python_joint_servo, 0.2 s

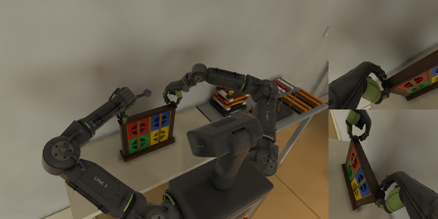R joints 120 44 -101 98 100 -62 20, 518 -135 1044, 1 0 -100, 81 58 0, 28, tips 15 26 124, 24 68 125, 6 68 125, -10 41 65, -22 40 58. L joints 126 36 -106 102 85 -75 70, 518 130 1042, 0 -1 -100, -100 -6 0, 28, tips 15 -26 124, 24 -69 125, 7 -69 125, -10 -41 62, -22 -40 55. Torso joints 318. Base. Camera -190 346 1736, 64 -40 -66, -49 -87 5
right.servo_j([2.096, 0.774, -1.759, 1.708, 1.752, -1.086, 0.341])
right.gripper.move(0.028)
right.move_thumb(0.015, 0.026, 0.124)
right.move_index(0.024, 0.068, 0.125)
right.move_middle(0.006, 0.068, 0.125)
right.move_ring(-0.010, 0.041, 0.065)
right.move_little(-0.022, 0.040, 0.058)
left.servo_j([2.199, 0.634, -1.857, 1.788, 1.484, -1.310, 1.219])
left.gripper.move(0.028)
left.move_thumb(0.015, -0.026, 0.124)
left.move_index(0.024, -0.069, 0.125)
left.move_middle(0.007, -0.069, 0.125)
left.move_ring(-0.010, -0.041, 0.062)
left.move_little(-0.022, -0.040, 0.055)
torso.move(0.318)
base.move(0.000, 0.000, 0.000)

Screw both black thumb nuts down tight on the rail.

right.servo_j([1.908, 0.768, -1.539, 1.553, 1.939, -1.199, -0.216])
right.gripper.move(0.027)
right.move_thumb(0.014, 0.025, 0.124)
right.move_index(0.024, 0.069, 0.125)
right.move_ring(-0.010, 0.040, 0.066)
right.move_little(-0.021, 0.039, 0.059)
left.servo_j([2.240, 0.488, -1.921, 1.715, 1.504, -1.504, 1.614])
left.gripper.move(0.029)
left.move_thumb(0.015, -0.025, 0.124)
left.move_index(0.023, -0.069, 0.125)
left.move_ring(-0.010, -0.042, 0.064)
left.move_little(-0.022, -0.040, 0.058)
